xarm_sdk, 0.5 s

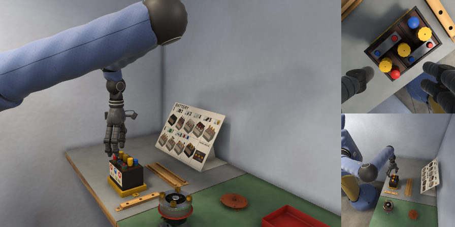R 594 -235 170, -1 0 -100, -86 -50 1, 75, tips 0 -49 177, 15 48 178, -15 48 178. Base. Camera -54 -1042 558, 76 61 -23, 63 -78 1
arm.set_servo_cartesian([594.2, -234.6, 169.5, 179.4, 0.1, -59.8])
arm.set_gripper_position(420)
arm.move_thumb(0.0, -49.5, 176.6)
arm.move_index(15.2, 48.3, 177.9)
arm.move_middle(-15.2, 48.2, 177.8)
base.move(0.0, 0.0, 0.0)

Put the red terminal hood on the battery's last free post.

arm.set_servo_cartesian([611.0, -274.9, 219.6, 179.3, 0.1, -59.8])
arm.set_gripper_position(419)
arm.move_thumb(0.0, -49.4, 176.6)
arm.move_index(15.2, 48.2, 178.0)
arm.move_middle(-15.2, 48.1, 177.9)
base.move(0.0, -0.1, 0.0)
